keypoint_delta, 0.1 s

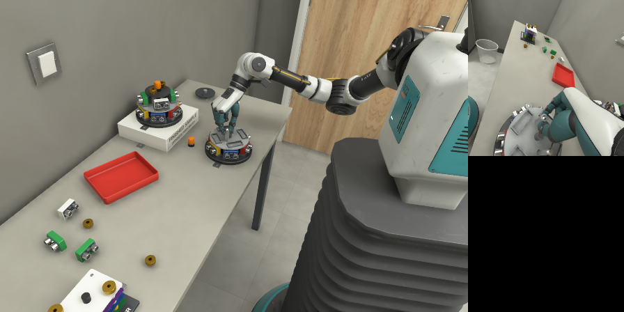R 24 635 927, 7 99 -13, -79 -2 -61, 3, tips 15 34 124, 15 61 126, 7 44 66, -10 42 58, -22 41 53. Base. Camera 737, 5 63 78, 100 -7 0

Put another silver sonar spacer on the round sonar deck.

R499507500497499498504499503t500505499i500495499m500500500r500500500l500500500 B500500500
